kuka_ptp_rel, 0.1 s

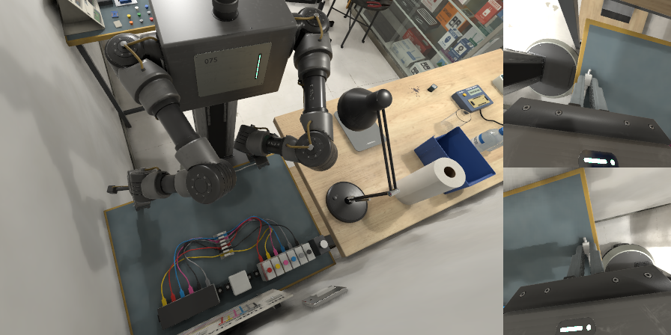R joints 81 -21 133 130 34 -37 88, 297 -411 16, 2 -31 -95, -100 -6 0, 11. L joints 81 -13 -129 120 -74 -13 137, 264 107 16, -2 30 -95, 100 6 0, 11. Torso joints 838. Base. Camera 645 -186 1020, -33 22 -92, 32 94 11

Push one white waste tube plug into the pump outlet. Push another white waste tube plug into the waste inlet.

R: PTP_REL {A1 0.35, A2 0.06, A3 -0.04, A4 0.33, A5 0.21, A6 0.06, A7 -0.44}
R: GRIP(0.0)
L: PTP_REL {A1 0.30, A2 -0.01, A3 0.24, A4 0.36, A5 -0.09, A6 0.22, A7 0.26}
L: GRIP(0.0)
